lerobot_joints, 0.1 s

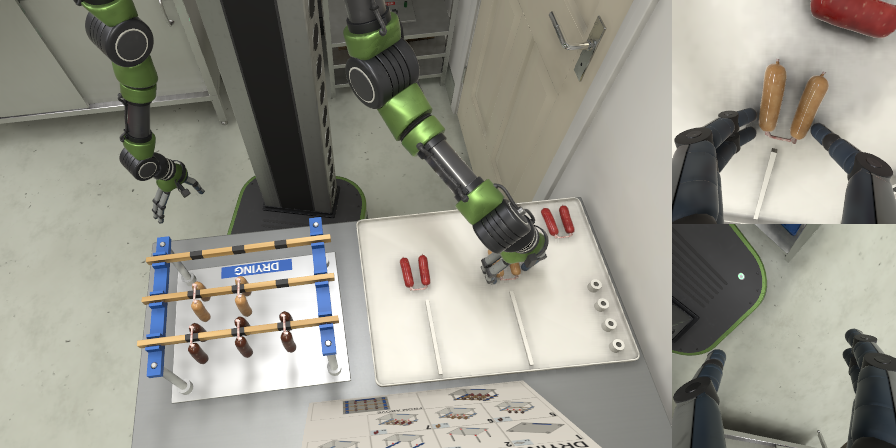R joints 38 -4 28 -2 -54 -2, 146 -272 588, 14 -10 -99, 81 -57 17, 126, tips 0 -75 146, 12 74 147, -12 74 147. L joints 49 13 59 -42 -60 -98, 342 614 804, 0 0 -100, -39 92 0, 60, tips 0 39 145, 12 -38 147, -12 -38 147. Torso joints 782. Base. Camera 845 383 1820, -48 -13 -87, -16 98 -6
{"right_j1.pos": 37.9, "right_j2.pos": -4.3, "right_j3.pos": 28.4, "right_j4.pos": -1.6, "right_j5.pos": -54.3, "right_j6.pos": -1.6, "right_grip.pos": 100, "right_thumb_x.pos": 0.0, "right_thumb_y.pos": -74.9, "right_thumb_z.pos": 145.6, "right_index_x.pos": 11.5, "right_index_y.pos": 73.7, "right_index_z.pos": 146.7, "right_middle_x.pos": -11.5, "right_middle_y.pos": 73.7, "right_middle_z.pos": 146.7, "left_j1.pos": 48.7, "left_j2.pos": 13.1, "left_j3.pos": 59.4, "left_j4.pos": -41.7, "left_j5.pos": -60.4, "left_j6.pos": -98.0, "left_grip.pos": 47, "left_thumb_x.pos": 0.0, "left_thumb_y.pos": 38.6, "left_thumb_z.pos": 145.2, "left_index_x.pos": 11.5, "left_index_y.pos": -37.8, "left_index_z.pos": 146.7, "left_middle_x.pos": -11.5, "left_middle_y.pos": -38.3, "left_middle_z.pos": 147.1, "t1.pos": 782.1, "forward.pos": 0.0, "left.pos": 0.0, "turn_left.pos": 0.0}

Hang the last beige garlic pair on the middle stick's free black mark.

{"right_j1.pos": 37.8, "right_j2.pos": -4.3, "right_j3.pos": 28.4, "right_j4.pos": -1.6, "right_j5.pos": -54.3, "right_j6.pos": -1.5, "right_grip.pos": 100, "right_thumb_x.pos": 0.0, "right_thumb_y.pos": -74.8, "right_thumb_z.pos": 145.6, "right_index_x.pos": 11.5, "right_index_y.pos": 73.6, "right_index_z.pos": 146.8, "right_middle_x.pos": -11.5, "right_middle_y.pos": 73.6, "right_middle_z.pos": 146.8, "left_j1.pos": 48.7, "left_j2.pos": 13.3, "left_j3.pos": 58.9, "left_j4.pos": -41.8, "left_j5.pos": -60.1, "left_j6.pos": -97.7, "left_grip.pos": 47, "left_thumb_x.pos": 0.0, "left_thumb_y.pos": 38.2, "left_thumb_z.pos": 145.3, "left_index_x.pos": 11.5, "left_index_y.pos": -37.6, "left_index_z.pos": 146.8, "left_middle_x.pos": -11.5, "left_middle_y.pos": -38.9, "left_middle_z.pos": 147.1, "t1.pos": 782.1, "forward.pos": 0.0, "left.pos": 0.1, "turn_left.pos": 0.0}
